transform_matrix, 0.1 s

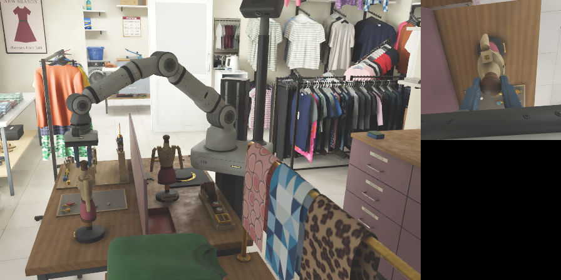R 638 -332 301, 0 0 -100, 57 -82 0, 30. Base. Camera 1669 549 786, -90 -34 -29, -36 93 2
matrix: 0.823 0.569 0.000 0.638 0.569 -0.823 0.002 -0.332 0.001 -0.001 -1.000 0.301; gripper: 0.030
base: 0.000 0.000 0.000

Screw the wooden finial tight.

matrix: 0.828 0.561 0.000 0.638 0.561 -0.828 0.001 -0.332 0.001 -0.001 -1.000 0.299; gripper: 0.060
